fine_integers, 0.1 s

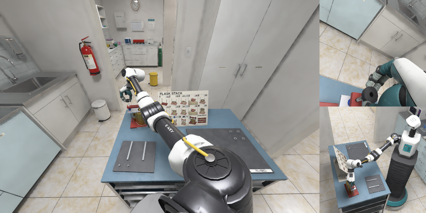R 649 -424 1105, 0 0 -100, 90 43 0, 23, tips 15 28 124, 24 65 125, 6 66 126, -10 43 56, -22 42 51. Base. Head -51 38. Camera 49 -72 1558, 50 -61 -62, -77 -63 0
64853,-42442,110480,-16781,-26549,48,2261,1464,2817,12422,2402,6511,12492,632,6645,12556,-1018,4324,5572,-2225,4234,5075,0,0,0,-8833,6627

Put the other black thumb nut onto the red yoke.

64755,-42573,108363,-16796,-26567,3,715,1664,5117,11622,2247,5528,12193,587,5407,12049,-1065,4277,5541,-2188,4233,5065,8,13,1,-8829,6626
